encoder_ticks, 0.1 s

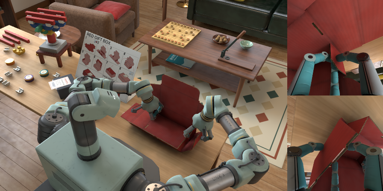R joints 80 31 -80 91 -122 97 116, 548 -95 828, 4 27 -96, -5 96 27, 62, tips 0 -40 138, 33 19 140, -33 19 140. L joints 70 36 -76 100 -151 97 123, 576 154 778, 33 -8 -94, 1 100 -8, 0, tips 0 10 131, 6 -5 132, -4 -5 132. Torso joints 265. Base. Camera -249 -412 1806, 59 46 -67, 61 -79 0
2958,2399,1141,3078,662,3147,3369,62,0,-40,138,33,19,140,-33,19,140,2842,2452,1182,3188,333,3156,3447,0,0,10,131,6,-5,132,-4,-5,132,265,0,0,2048

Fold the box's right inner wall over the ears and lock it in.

3020,2315,1100,3057,629,3214,3418,65,0,-38,141,37,21,146,-37,22,146,2840,2450,1181,3182,335,3153,3443,11,0,-7,119,-14,8,111,15,9,111,265,0,0,2048
